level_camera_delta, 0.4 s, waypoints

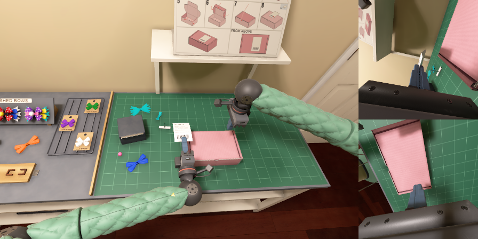R 263 624 437, 0 100 0, -8 0 100, 0. L 67 657 378, -8 0 100, 0 100 0, 0. Base. Camera 796, 6 80 60, 100 -7 0

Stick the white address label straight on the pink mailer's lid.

R500500500500500500501 L619510484500491500501 B500500500
